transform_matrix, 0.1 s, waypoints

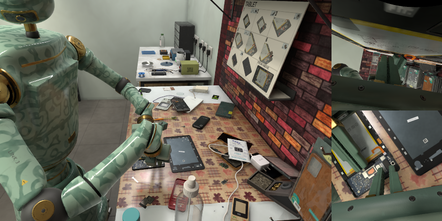R 511 -86 21, 8 44 -89, 99 -16 1, 12. L 470 -48 29, 15 -88 -44, 99 17 1, 2. Base. Camera 567 -655 553, -4 87 -48, 100 5 1
right matrix: 0.143 0.987 0.078 0.511 0.882 -0.163 0.443 -0.086 0.449 0.005 -0.893 0.021; gripper: 0.012
left matrix: -0.061 0.986 0.155 0.470 0.440 0.166 -0.883 -0.048 -0.896 0.015 -0.444 0.029; gripper: 0.002
base: 0.000 0.000 0.000

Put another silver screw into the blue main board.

right matrix: 0.142 0.988 0.068 0.511 0.878 -0.157 0.452 -0.086 0.457 -0.004 -0.890 0.017
left matrix: -0.053 0.988 0.148 0.470 0.439 0.156 -0.885 -0.048 -0.897 0.018 -0.442 0.029; gripper: 0.004
